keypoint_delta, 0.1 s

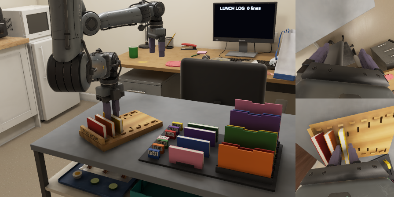R -154 492 1103, 0 100 0, 76 0 65, 25. L 31 362 1563, 0 100 0, -42 0 91, 94. Base. Camera 1410, -1 36 93, 100 4 0

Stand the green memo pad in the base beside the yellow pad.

R506481498500500501499500501 L500500500
